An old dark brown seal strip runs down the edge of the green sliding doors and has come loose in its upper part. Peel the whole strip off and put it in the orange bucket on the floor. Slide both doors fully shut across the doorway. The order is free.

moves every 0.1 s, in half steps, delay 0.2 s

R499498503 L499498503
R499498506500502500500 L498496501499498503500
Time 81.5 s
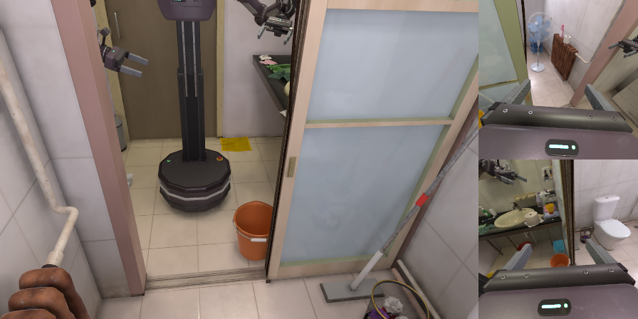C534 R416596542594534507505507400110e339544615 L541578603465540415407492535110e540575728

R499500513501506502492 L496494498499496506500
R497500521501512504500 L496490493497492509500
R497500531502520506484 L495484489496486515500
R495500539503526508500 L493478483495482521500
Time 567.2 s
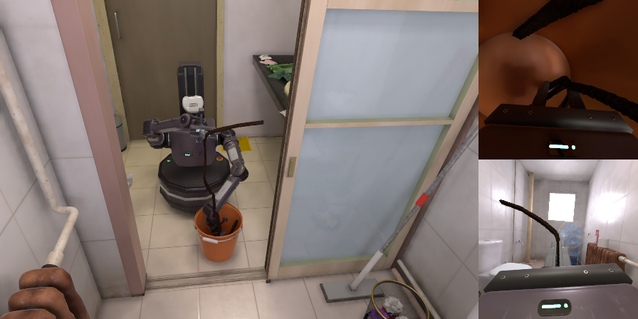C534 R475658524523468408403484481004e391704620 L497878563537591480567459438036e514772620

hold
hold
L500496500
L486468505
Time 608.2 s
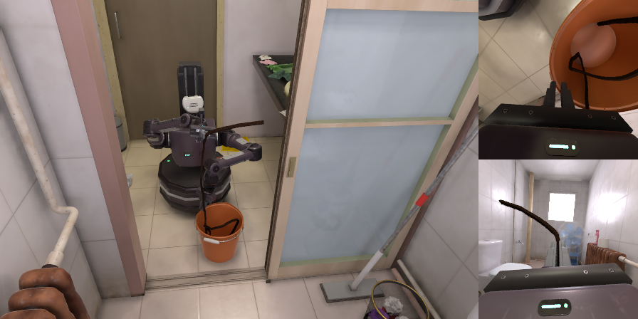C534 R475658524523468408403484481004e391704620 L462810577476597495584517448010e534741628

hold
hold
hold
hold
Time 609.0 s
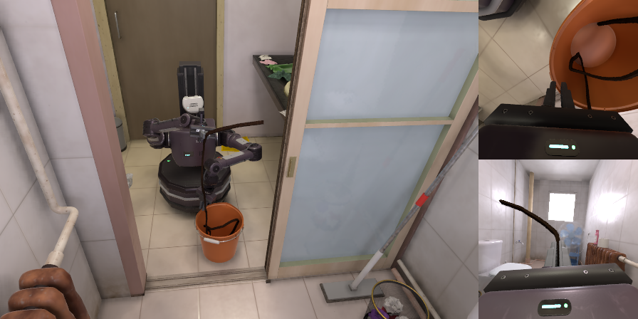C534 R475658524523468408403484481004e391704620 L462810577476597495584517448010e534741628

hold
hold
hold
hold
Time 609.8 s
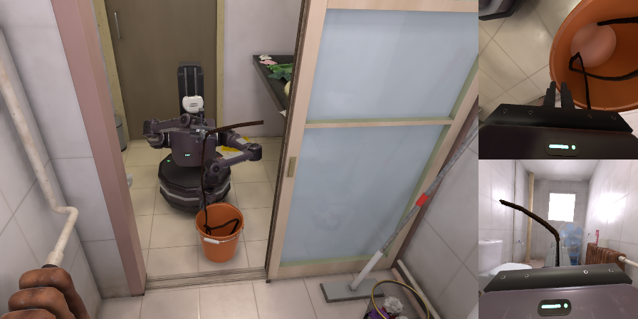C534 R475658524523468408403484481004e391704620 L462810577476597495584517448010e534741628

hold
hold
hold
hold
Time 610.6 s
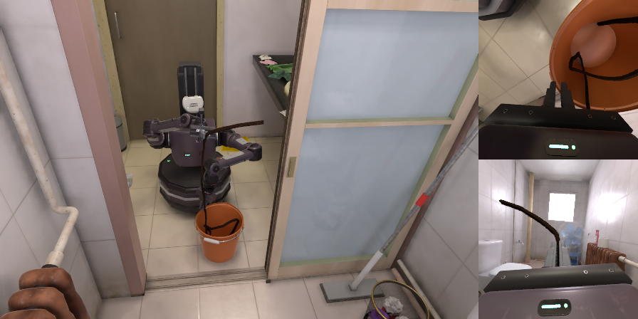C534 R475658524523468408403484481004e391704620 L462810577476597495584517448010e534741628

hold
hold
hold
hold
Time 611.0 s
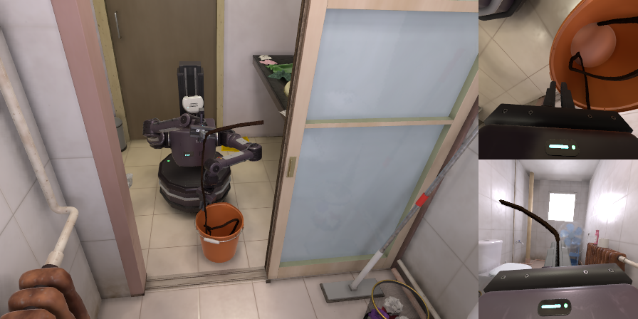C534 R475658524523468408403484481004e391704620 L462810577476597495584517448010e534741628

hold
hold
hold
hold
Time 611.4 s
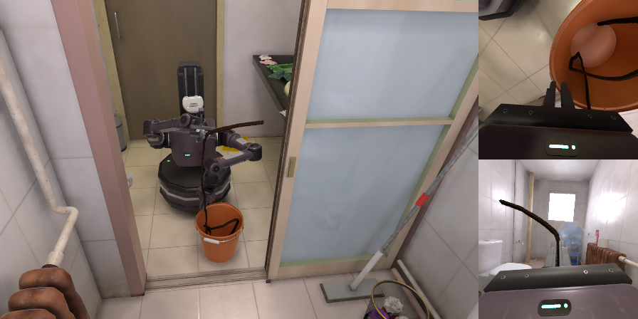C534 R475658524523468408403484481004e391704620 L462810577476597495584517448010e534741628

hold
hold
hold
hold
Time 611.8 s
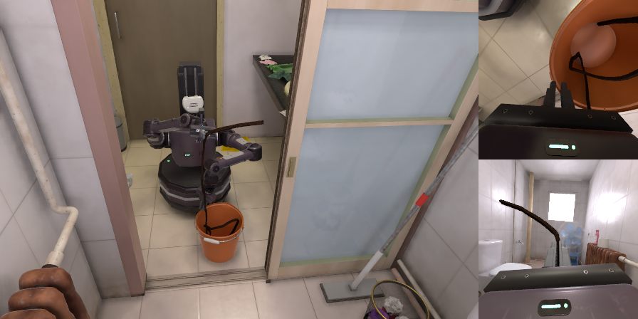C534 R475658524523468408403484481004e391704620 L462810577476597495584517448010e534741628

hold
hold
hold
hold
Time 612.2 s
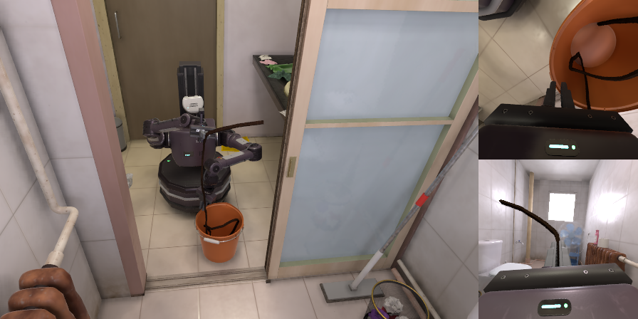C534 R475658524523468408403484481004e391704620 L462810577476597495584517448010e534741628

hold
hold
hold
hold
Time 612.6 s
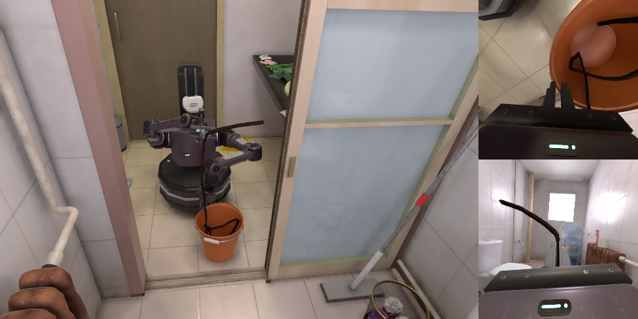C534 R475658524523468408403484481004e391704620 L462810577476597495584517448010e534741628

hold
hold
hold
L500496500499502498540
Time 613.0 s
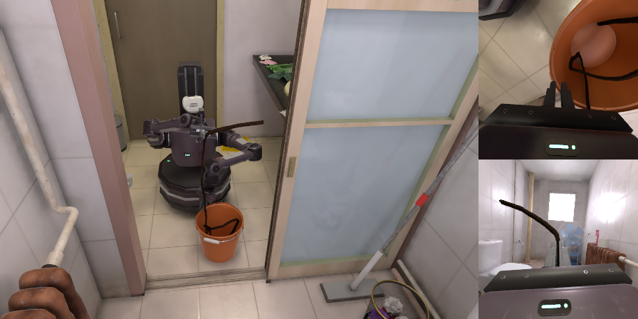C534 R475658524523468408403484481004e391704620 L462810577476597495584517448010e534741628

L507482500489506491500e495474503
L513468498480508482500e495448511
L515460497475510478500e490438514
L515460497475512478500e487440516
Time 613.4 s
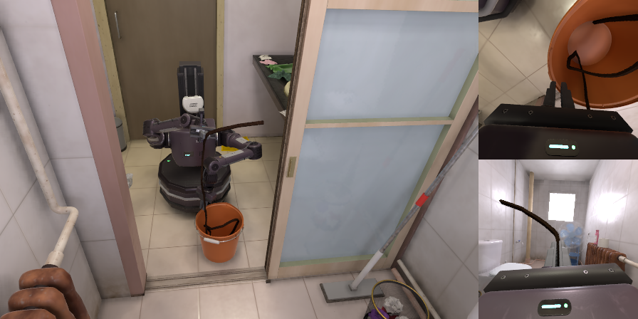C534 R475658524523468408403484481004e391704620 L463807577483598488582508444023e533735630

L516460499477512477500e486440519
L516458499477510477500e485440520
L515458497475510478500e481442522
L515458497475512478500e481444525
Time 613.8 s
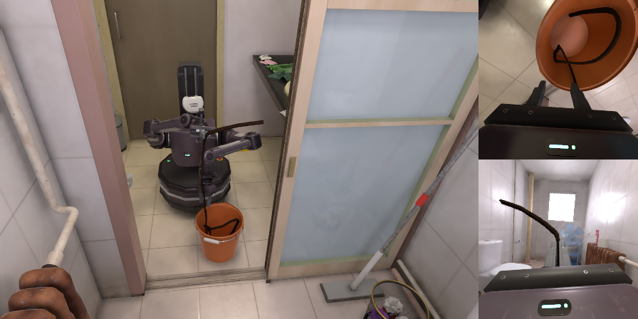C534 R475658524523468408403484481004e392704620 L467798576498596471576483438050e530721634

L516458499477512477500e477444527
L515458497477510477500e474444530
L515458497475510478500e474448532
L514458500477512477500e475452534
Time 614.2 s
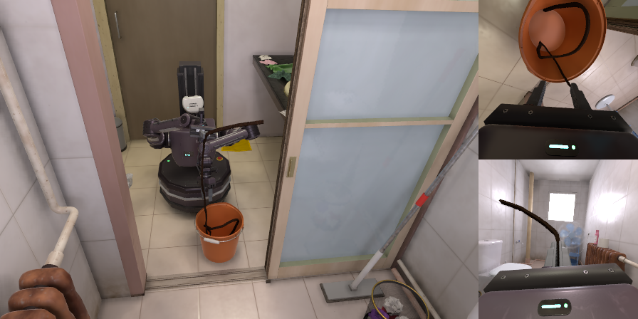C534 R475658524523468408403484481004e392704620 L470789575510588454566459437050e526709641

L513456498477512477500e479462529
L513456498475510478500e484472523
L513456498477510480500e487476521
L513456498477512477500e487476521
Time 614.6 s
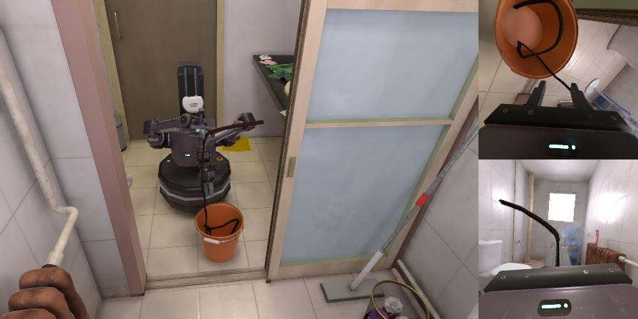C534 R475658524523468408403484481004e392704620 L474780575519575437552438441050e521700647

L513454498477512477500e479472526
L512458499478510479500e475468534
L507474500487506487500e481480522
L501490502495502496500
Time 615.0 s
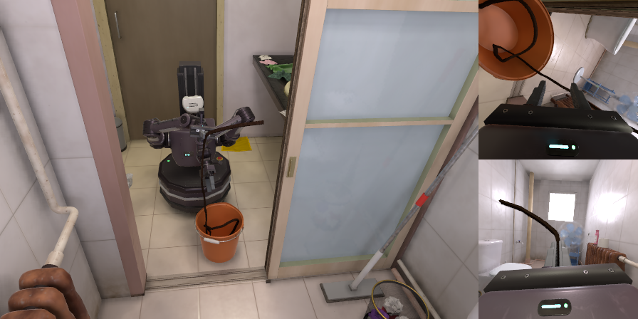C534 R475658524523468408403484481004e391704620 L477771574525560424536421450050e517693654

hold
hold
hold
hold
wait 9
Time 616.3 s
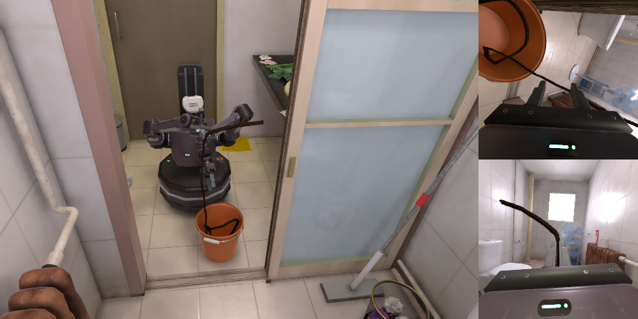C534 R475658524523468408403484481004e391704620 L477769574525558422534420451050e517692655

hold
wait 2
L499496496498506487511
L499494491498514472500
L499494491499518470500
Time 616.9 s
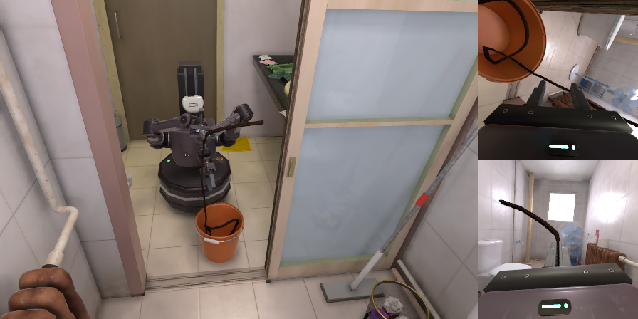C534 R475658524523468408403484481004e391704620 L477769574525557422533419451050e516692655

L502494492499518470500
L500494490496518469500
L499492491496518469500e477494501
L497492492499516470500
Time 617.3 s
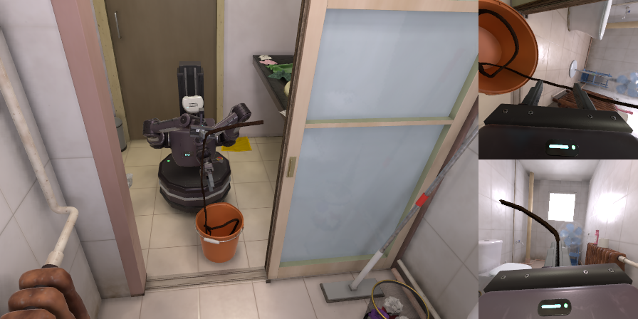C534 R475658524523468408403484481004e392704620 L477768572527550418506414450061e512691654

L499494491499516470500
L499494491499518470500
L499492491499518470500
L499492491499516470500
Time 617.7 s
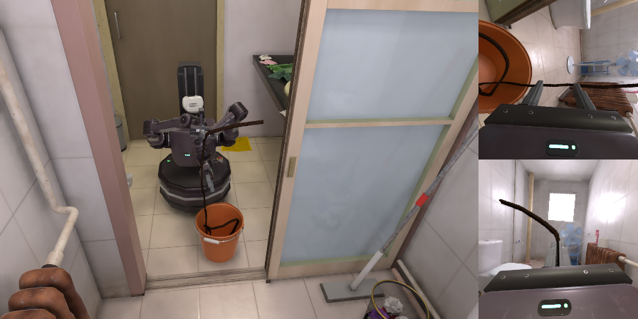C534 R475658524523468408403484481004e392704620 L477767570527542413479415452061e508690655

L497494492497518471500
L497494492496518469500e500504493
L499492491498516468500e510510486
L498494489499516470500
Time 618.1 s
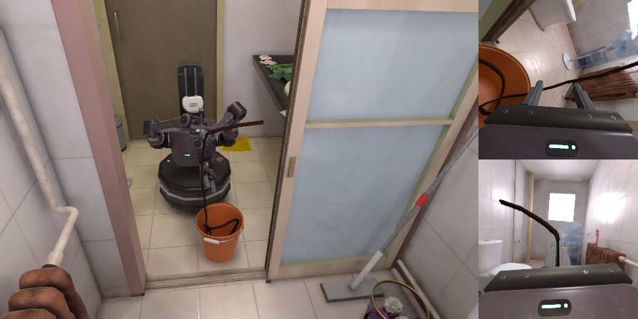C534 R475658524523468408403484481004e392704620 L476766568524535409454422458061e507690654

L496494491497518471500
L497492492497518471500e514506493
L497492492499518470500e530514487
L497496492499518470500e538520484
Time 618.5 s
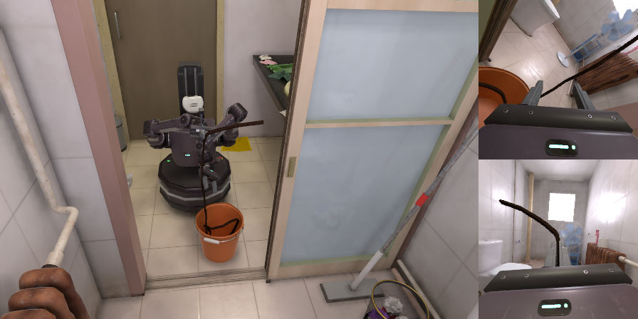C534 R475658524523468408403484481004e392704620 L476765565519528406432435467061e509691653

L497496492499516470500e539524486
L497494492497516471500e542524491
L494494492496518469500e546524493
L496494493498518468500e548524496
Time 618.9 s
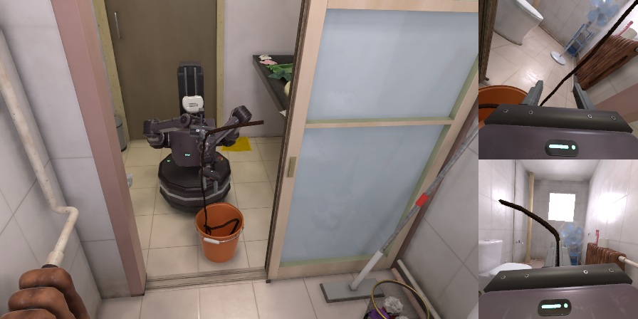C534 R475658524523468408403484481004e392704620 L475764563513524404415453477061e517696651

L496494493499518470500e550524502
L496494491499518470500e551524507
L496496491498518468500e550524510
L496494493498518468500e548524514
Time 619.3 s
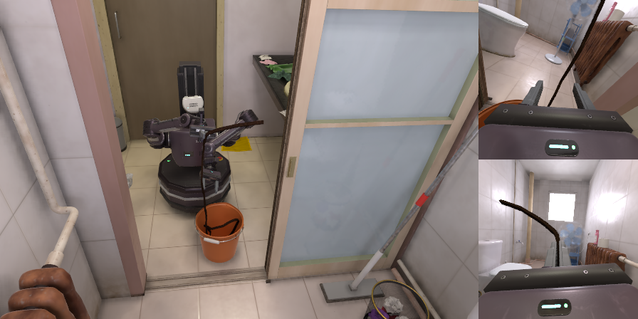C534 R475658524523468408403484481004e391704620 L474763561505520402404474490061e528701651

L496494493499518470500e543522517
L496496493499518470500e540522516
L496496493497516471500e534520515
L496498498499510481500e520512508
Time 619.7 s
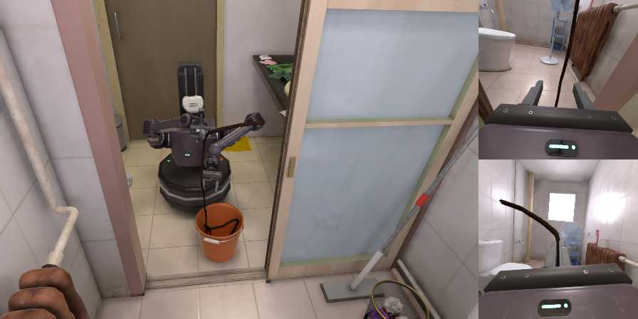C534 R475658524523468408403484481004e391704620 L474762559496518402400497504061e537705654

L497496499500504493500
hold
hold
hold
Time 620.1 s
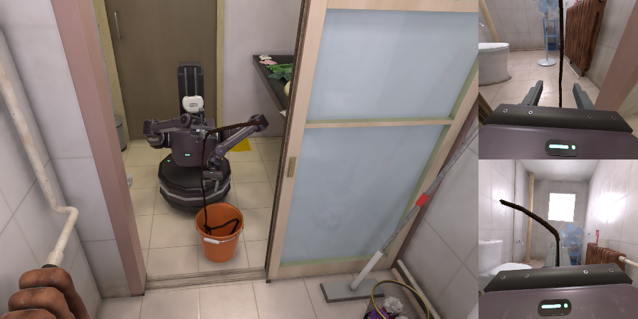C534 R475658524523468408403484481004e391704620 L474762558492518402401508510061e540707656

hold
L498500504
hold
hold
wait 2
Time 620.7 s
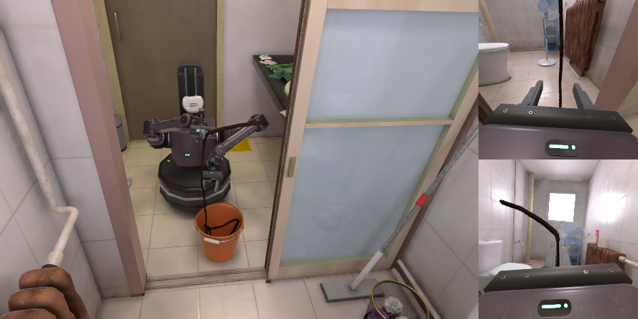C534 R475658524523468408403484481004e391704620 L473762559492518402401508510061e540707656

L493502478500500500484e499514481
L489506455e500530464
L487510446e499534460
L490510449e499532462
L494506458e495522472
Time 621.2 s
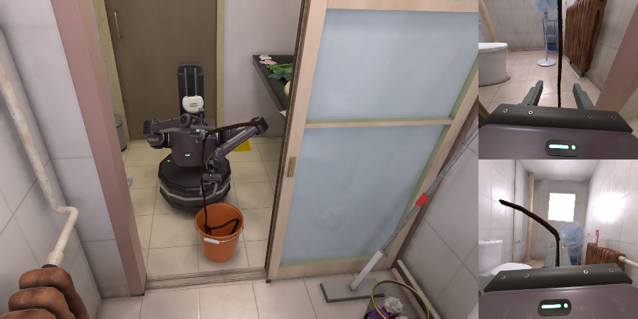C534 R475658524523468408403484481004e392704620 L472764551492519402401508510060e539712650

L495504467
L495504472
L496502473
L499500484
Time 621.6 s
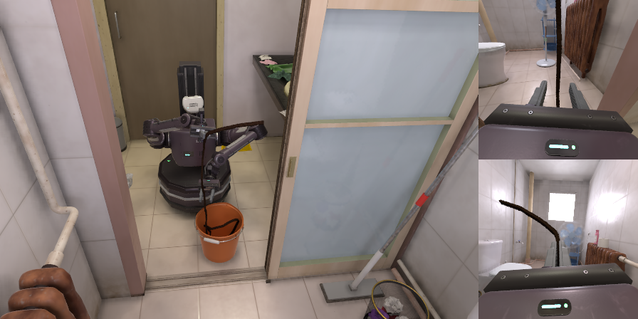C534 R475658524523468408403484481004e391704620 L470765542492518402401508510045e538715645

hold
hold
hold
hold
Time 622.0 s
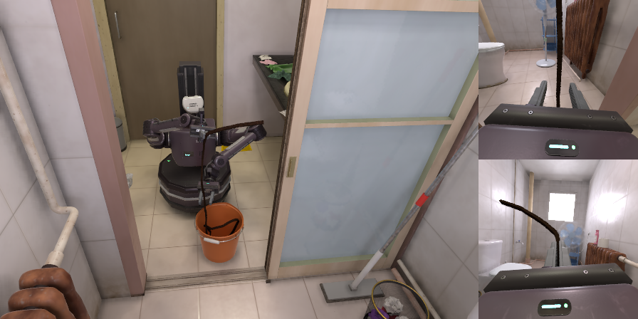C534 R475658524523468408403484481004e391704620 L470766540492518402401508510045e537715644

L497500492500500500486
L497500485500500500460e499512488
L498500489499500498460
L501498497500500500460
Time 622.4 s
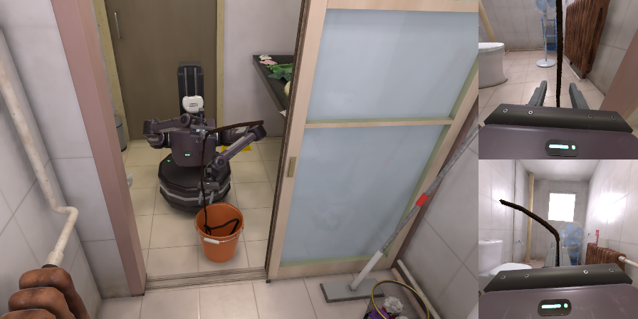C534 R475658524523468408403484481004e391704620 L470766538492518402401508510042e537716643

L498500501500500500472
hold
hold
hold
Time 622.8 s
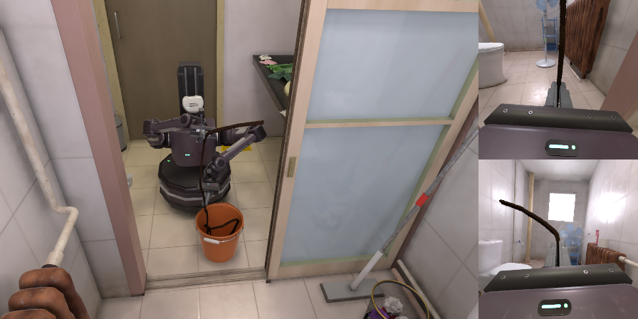C534 R475658524523468408403484481004e391704620 L470766538492518402401508510005e537717642

hold
hold
hold
hold
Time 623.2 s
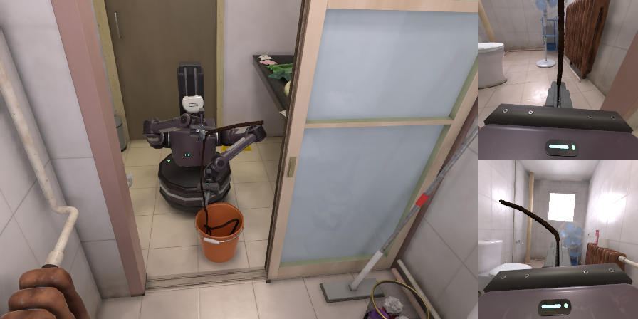C534 R475658524523468408403484481004e391704620 L470766538492518402401508510004e537717642

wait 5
R480526513513492498500 L511514505501502512500e525526505
R460554527527484494500 L520530508501502523500e546548510
R451562531533482495500 L524538510502502528500e549556512
R454562531534482496500 L522538511502504528500e546556515
R453560534534482496500 L524536510502504528500e544558519
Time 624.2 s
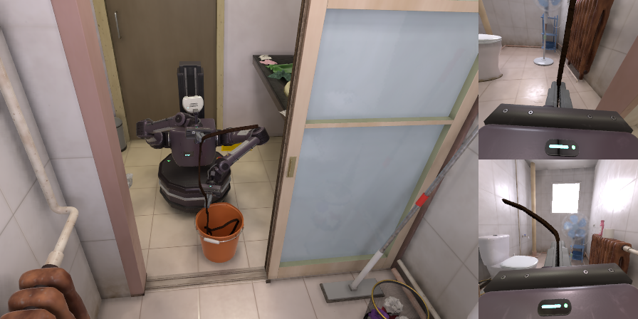C534 R468667529531482407405490470004e378706618 L474772539488518402401494511004e544725644

R453562534532484498500 L523536509502504528500e540560519
R455562533533484499500 L523536509505502528500e535560520
R456562535534484501500 L524538510505502528500e532552522
R454562536534486501500 L524536510504504527500e523544520
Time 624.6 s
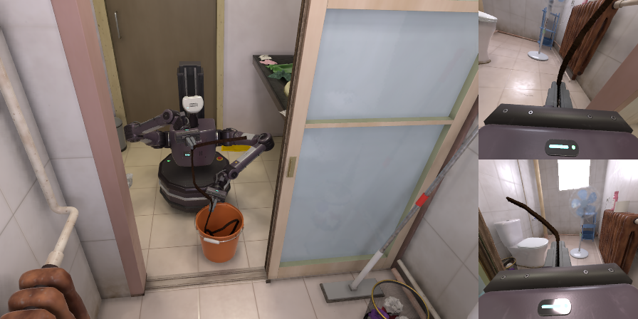C534 R458681536542504410409501458004e364711617 L479780541483518403404474512004e553737648

R453562534534488501500 L524538510505504528500e518544519
R453560534534488504500 L523538509505502528500e518546519
R451562535532488505500 L524540510506502527500e516540520
R453560537532488505500 L524538510506504527500
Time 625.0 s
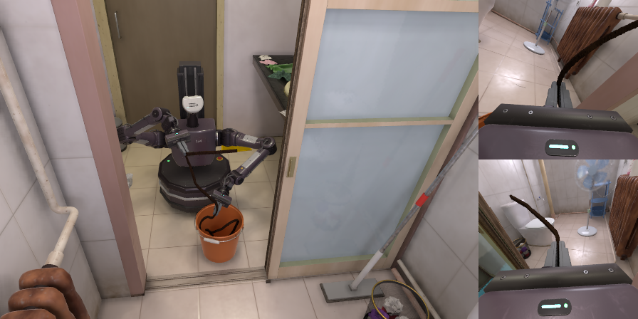C534 R448695543551527418414511451004e353715617 L484789543477517404412454513004e558747653

R453560537533490506500 L523538509506504527500
R453560537532490508500e466504521 L524538510508502526500
R456556535530492509500e462494530 L521536510507502524500
R470532523518496505500e479494519 L513520505506502515500
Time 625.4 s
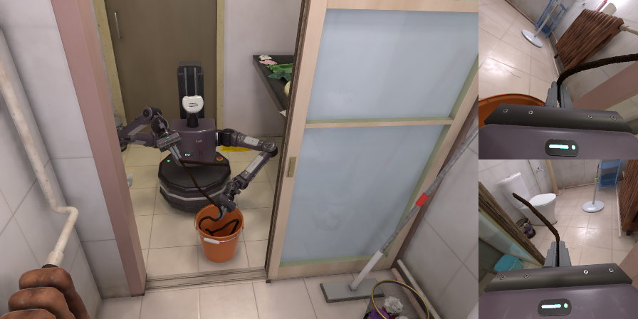C534 R438709551555547431417520448004e344719620 L490797545471516406424436512004e561753658

R490508510507498503500
R498498501 L501500502
hold
hold
